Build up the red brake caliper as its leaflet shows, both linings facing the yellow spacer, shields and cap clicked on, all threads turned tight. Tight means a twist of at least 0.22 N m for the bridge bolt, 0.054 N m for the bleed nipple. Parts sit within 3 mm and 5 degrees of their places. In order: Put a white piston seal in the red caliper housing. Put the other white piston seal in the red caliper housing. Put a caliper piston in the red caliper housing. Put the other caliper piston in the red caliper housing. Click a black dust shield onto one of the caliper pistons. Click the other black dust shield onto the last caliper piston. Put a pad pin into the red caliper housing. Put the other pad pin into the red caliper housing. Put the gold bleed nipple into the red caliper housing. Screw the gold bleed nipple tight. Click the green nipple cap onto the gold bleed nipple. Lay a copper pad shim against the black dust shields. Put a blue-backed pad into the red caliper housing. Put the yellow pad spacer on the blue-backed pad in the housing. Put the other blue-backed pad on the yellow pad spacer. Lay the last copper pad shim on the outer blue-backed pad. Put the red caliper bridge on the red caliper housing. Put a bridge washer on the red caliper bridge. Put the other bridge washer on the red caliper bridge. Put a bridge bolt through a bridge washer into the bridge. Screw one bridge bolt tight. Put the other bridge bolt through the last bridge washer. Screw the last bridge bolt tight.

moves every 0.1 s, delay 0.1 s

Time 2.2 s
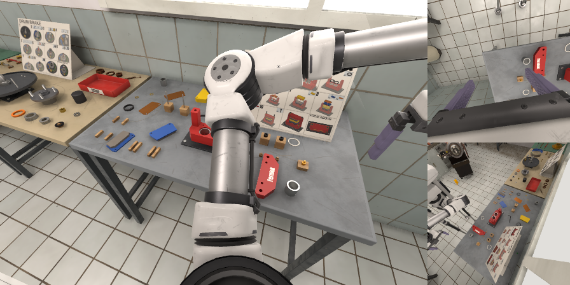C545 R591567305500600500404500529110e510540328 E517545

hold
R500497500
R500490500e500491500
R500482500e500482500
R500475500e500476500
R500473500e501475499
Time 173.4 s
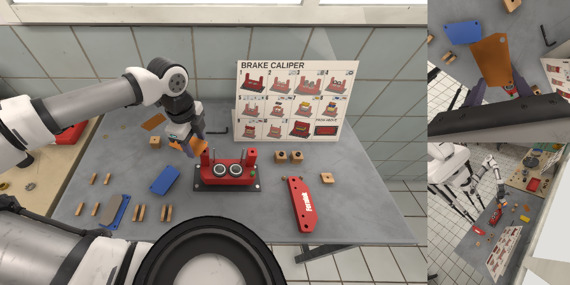C552 R492609331519598500533494594057e417544268 E497552

R556503488495480496500e516492536
R540508492497489498500
R521507496
hold
R501500500
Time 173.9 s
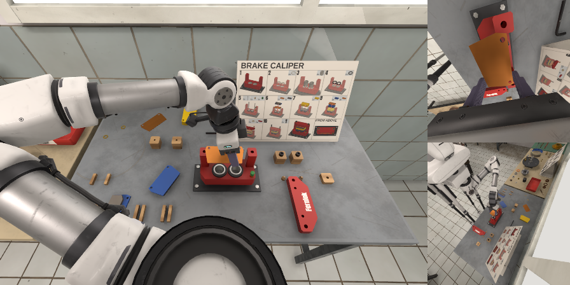C552 R516611326524597500501500600057e424541284 E497552

hold
hold
R501501502
R503502503
R504503504
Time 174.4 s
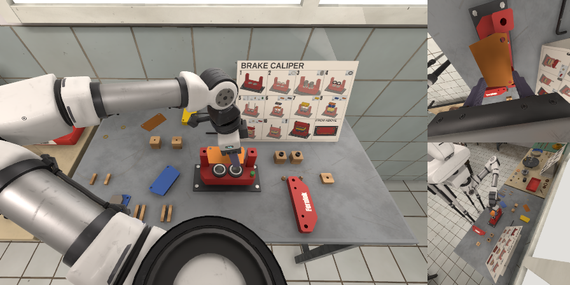C552 R517611326524597500501500600057e424541284 E497552

R504503503
R503503503
R503502503
R503503503
R503504502
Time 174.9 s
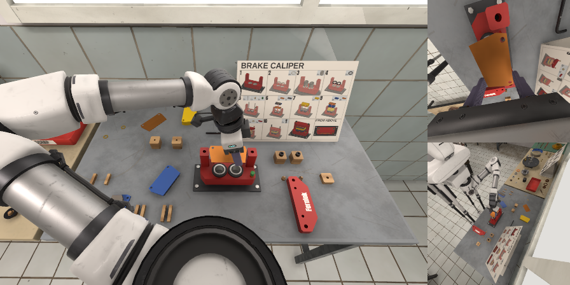C552 R519613328524597500501500600057e425541287 E497552

R502505501500499500500
R500505500
R500505500
R500505500
R500503500
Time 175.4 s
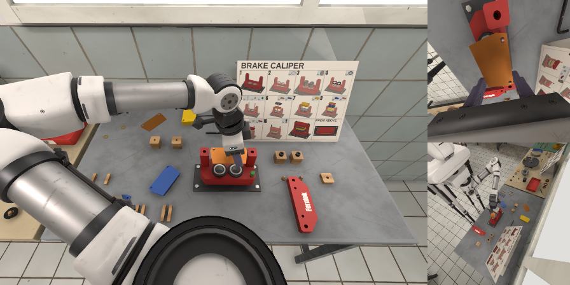C552 R519615329524597500500500600057e426542289 E497552

hold
hold
R500507500
R500514500
R500519500
R500518500
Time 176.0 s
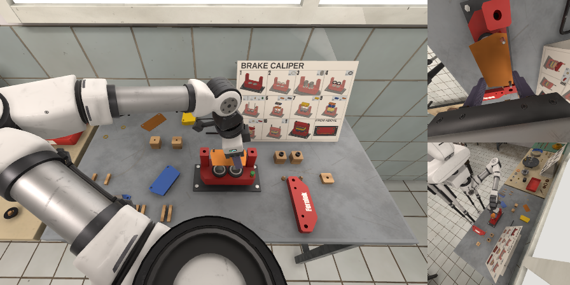C552 R519618329524597500500500600057e426543290 E497552

R500518500
R500518500
R499518500
R500515500501500501512
R500509500
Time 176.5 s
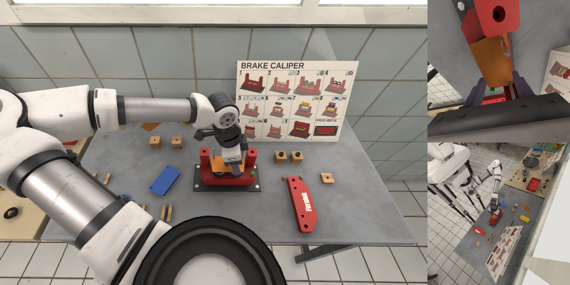C552 R519627329524597500500500600057e426546293 E497552

hold
R500500500500500500500
hold
R500500500
R500498500
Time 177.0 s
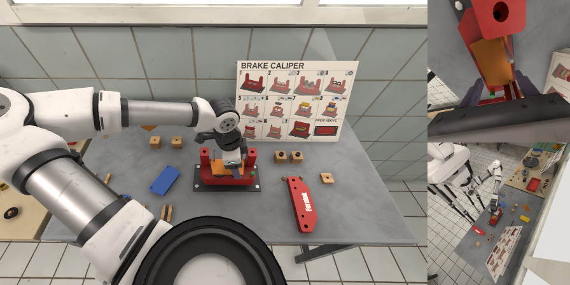C552 R519631328523597500500500600069e427546294 E497552

R500491500
R499481500500500500497e497496493
R496472498
R492469496500502500500
R481476490502513502500
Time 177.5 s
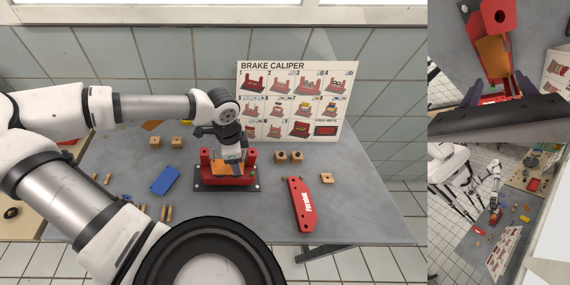C552 R518622328523597501500499600069e426545291 E497552

R472487484505526503500
R467496482508538505500
R468501484509546506500e484517473
R469503487508549507500e487519478
R469504490507550507500
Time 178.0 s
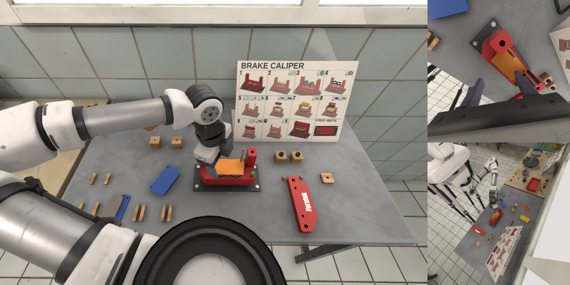C552 R506617321517599500547491588066e418547276 E497552

R463504491506550507500
R456505494505546507500
R445506498502529505500
R437507502501512502500
R437507506
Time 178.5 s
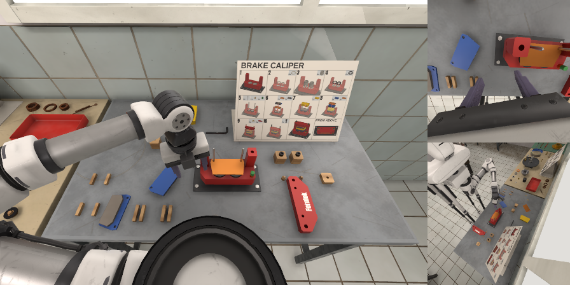C552 R481620318506600500596494528066e412555260 E497552

R447506507
R468504505
hold
R499500501
Re500502503
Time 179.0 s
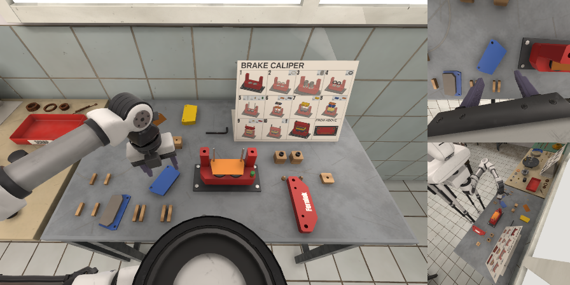C552 R463622320506600500596494527066e411560244 E497552

hold
R500500500
hold
B496505500
B490514500
R499500499 B482524500
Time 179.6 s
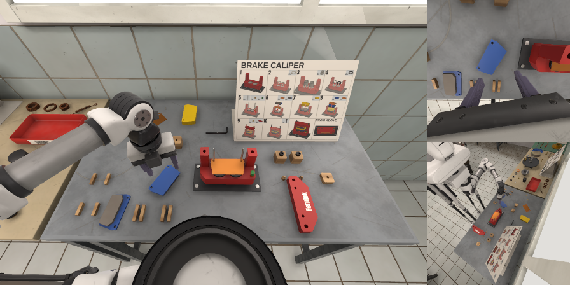C552 R463621320506600501596494527066e410560244 E497552

R498500498500500500500 B477531500
R499500499 B474535500
B474536500
B476532500
B481525500
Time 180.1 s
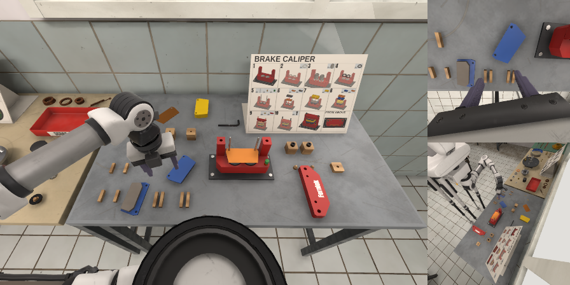C552 R463622320506600500596494527066e410560245 E497552

B488516500
hold
hold
hold
hold
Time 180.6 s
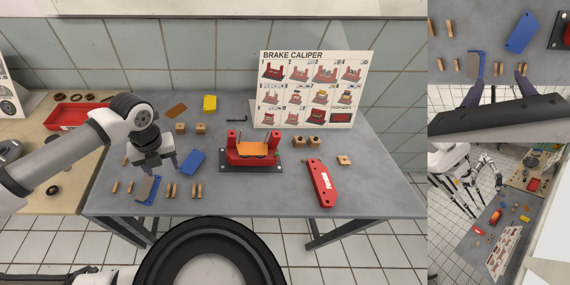C552 R464622320506600500596494527066e411560245 E497552

hold
hold
hold
R489507498500506501500
R477516496500514502500
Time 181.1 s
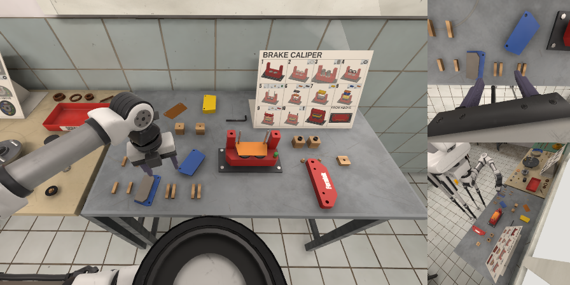C552 R463622320506600500596494527066e410560245 E497552

R464526494501525503500
R459531494501531504500
R465531494501525504500
R477526496500514503500
R489515498
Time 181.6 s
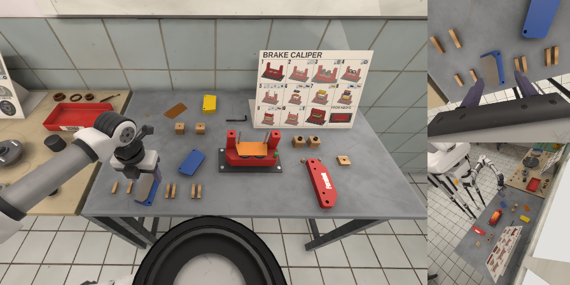C552 R448634317501600500599499489066e410567236 E497552

R496506500
hold
hold
R501512500
R501524499
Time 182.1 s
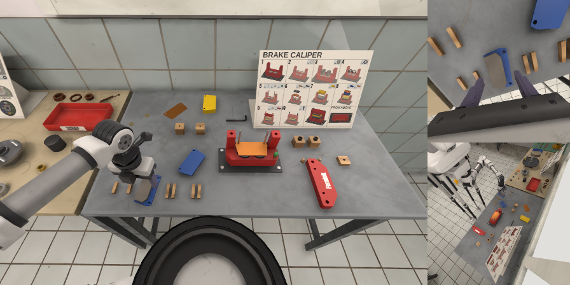C552 R445638317500600500599500485066e410568235 E497552

R501528499
R500522500
R500513500
hold
hold
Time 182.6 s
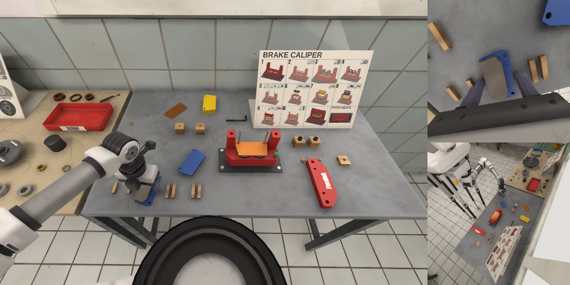C552 R445648317500600500599500485066e410574236 E497552

R500500500501500500481
R500500500
hold
hold
hold
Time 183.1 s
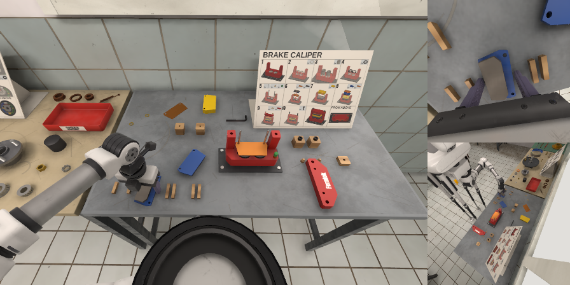C552 R445649317500600500599500485064e410574235 E497552

hold
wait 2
R500494500
R500488500
R502479501500498500500
R508471502500496500500e500489503
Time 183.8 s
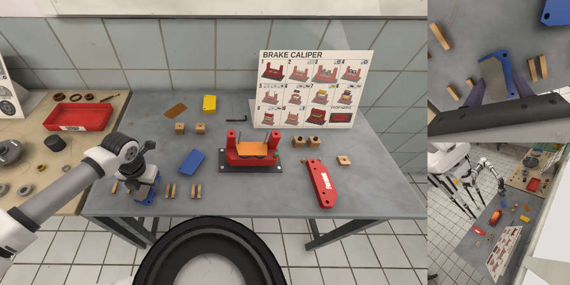C552 R445647317500600500599500485058e410573235 E497552

R522465508500489500500
R538464513500482500500
R549465517499474500500
R554467518499469500500
R556468519500465499500
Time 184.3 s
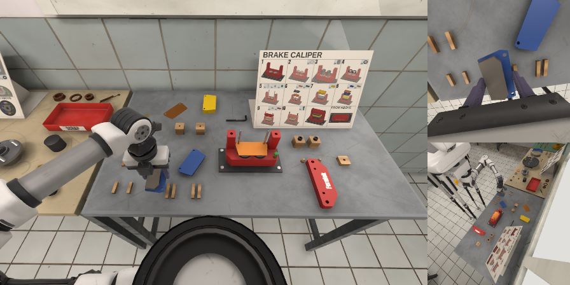C552 R458630321499600500600501510058e410565246 E497552

R556470519500463499500
R557472519500460500500
R559475520500459500500
R560478520500459500500
R560481520500460500500
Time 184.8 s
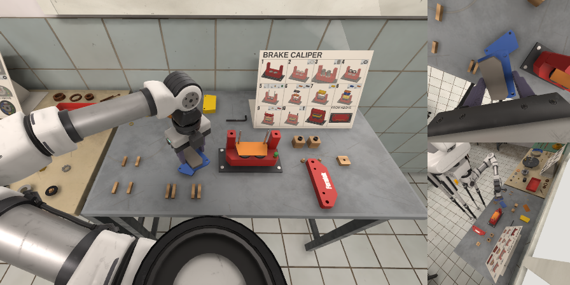C552 R484617330499600500577501563058e417551276 E497552

R561485521500462500500e537483558
R562489521501465500500e539498558
R562492521500469499500e543499554
R560495520500474499500e547492546
R548500516500483500500e540493535
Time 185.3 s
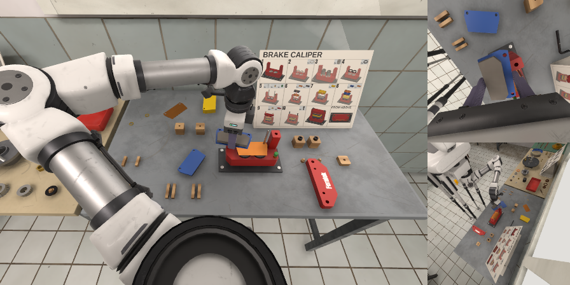C552 R519609341500600500518500598058e437544305 E497552

R533507511501491500500
R516506506
hold
hold
hold
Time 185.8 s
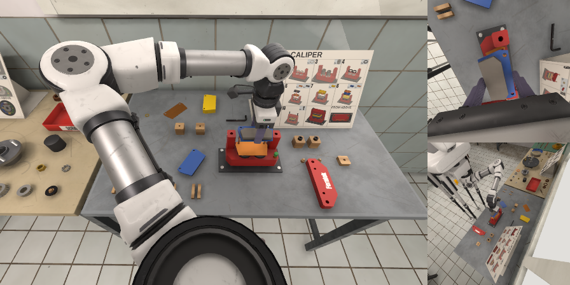C552 R534611346500600500501500600058e450542316 E497552

R500500500
R500502500
R500503500500500501500
R500504500
R500505500
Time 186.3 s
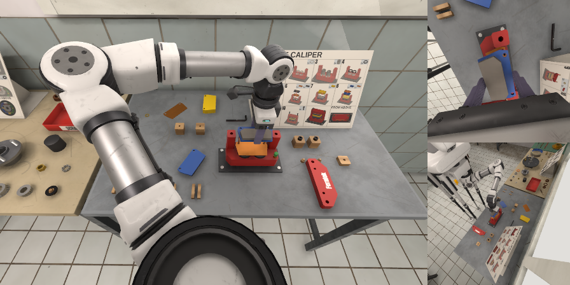C552 R534612346500600500501500600058e450543316 E497552

R500506500
R500505500
hold
hold
hold
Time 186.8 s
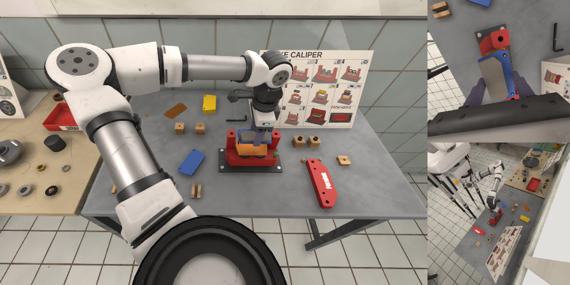C552 R534615347499600500501500600058e450544317 E497552

R500506500
R500514500
R500519499
R500519500
R500518500
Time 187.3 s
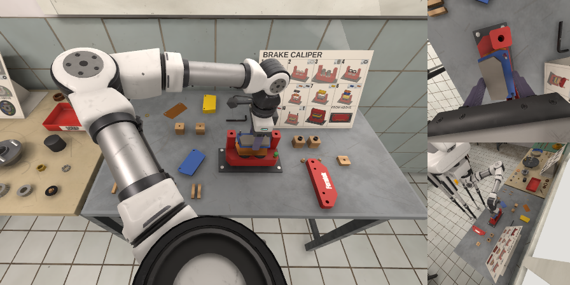C552 R534621346499600500501500600058e450546318 E497552

R500518500
R500517499
R500516500500500500511
R500510500
R500503500
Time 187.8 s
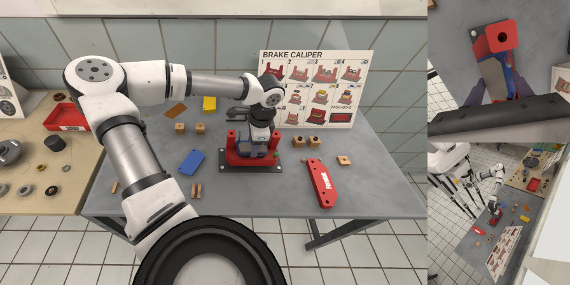C552 R534630347499600500501500600060e451550320 E497552

hold
R500498499
R500493500
R500486501500500500505
R501482506500503500500
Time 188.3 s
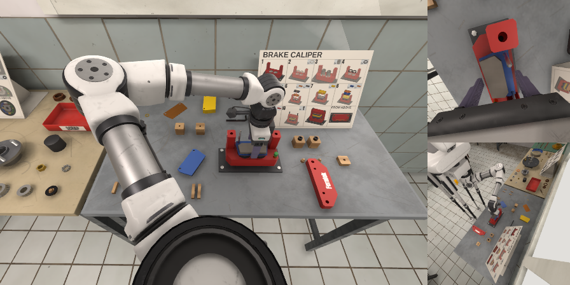C552 R534629346499600500501500600069e451550320 E497552

R503483514500507500500
R506488529500517500500
R507494541500528500500
R497497548500537500500
R484499549500541500500
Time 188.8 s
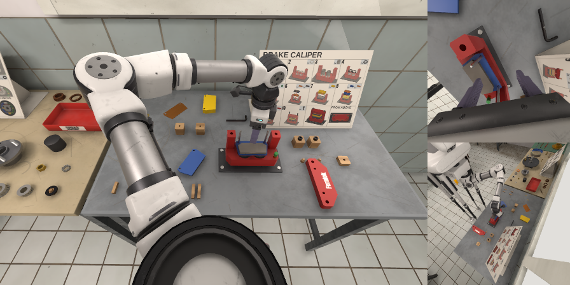C552 R536622359499600500530500595074e454550322 E497552

R472498545500537500500
R469499537500530500500
R478499523501518500500
R490500509
hold
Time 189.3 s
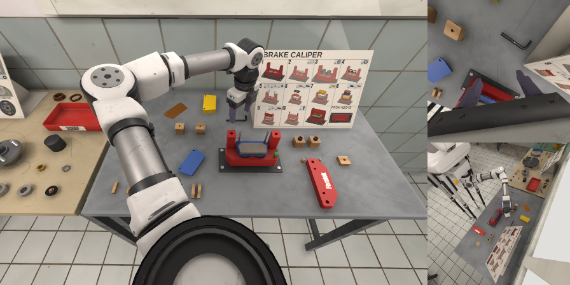C552 R525621377500600500572500569074e453555323 E497552

R500500499500500500500
hold
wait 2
B505505500
B512514500
B521525500
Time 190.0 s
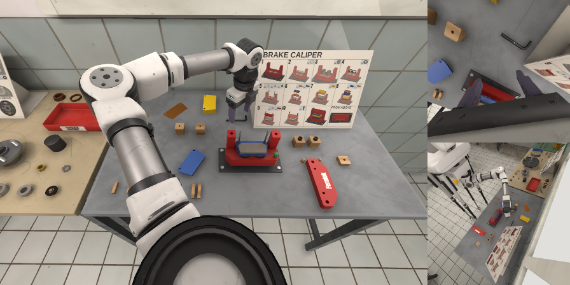C552 R524621377500600500572500569074e452555323 E497552

B526532500
B528534500
B527532499
B522526499
B514517500
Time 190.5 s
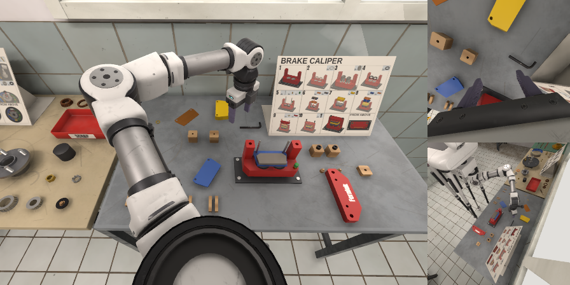C552 R524621377500600500572500569074e453555323 E497552

hold
hold
hold
hold
hold
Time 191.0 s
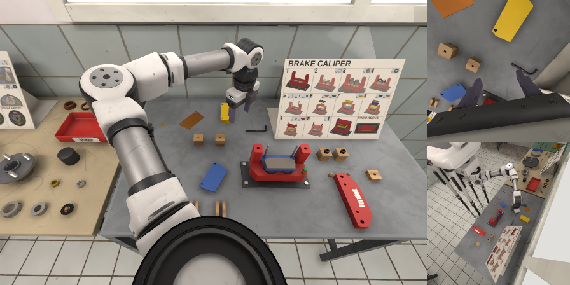C552 R524621377500600500572500569074e453555323 E497552

hold
hold
R497504513500508500500
R492509526500517500500
R489514539500529500500
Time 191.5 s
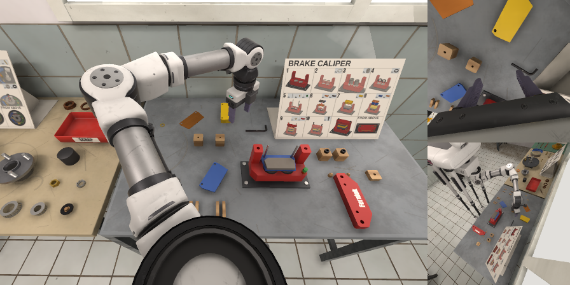C552 R524621379500600500575500566074e453556324 E497552

R487516545500538500500
R487519549501543500500
R487521548501541500500
R489522539501529500500
R492520528501515500500
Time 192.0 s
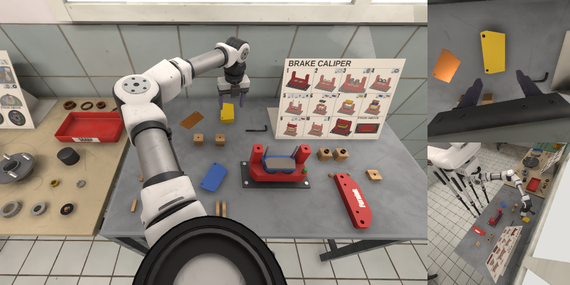C552 R518630401500600499600500510074e463565330 E497552

R496513515501506500500
R498505506
hold
hold
hold
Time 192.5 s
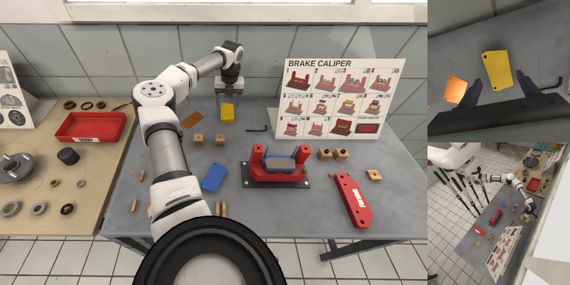C552 R516636408500600500600500495074e468570332 E497552

R501513500
R501526500500499501500
R501531500
R500524501
R499514500
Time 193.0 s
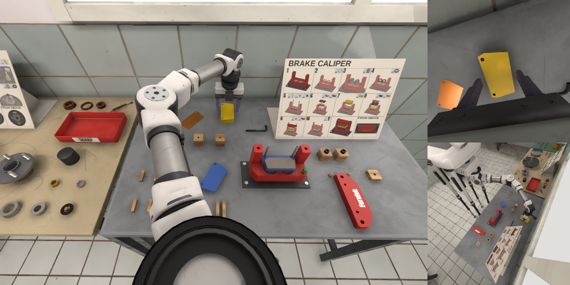C552 R516644408499600500600501496074e469573333 E497552

R500505500
hold
R500500500500500500473
hold
hold
hold
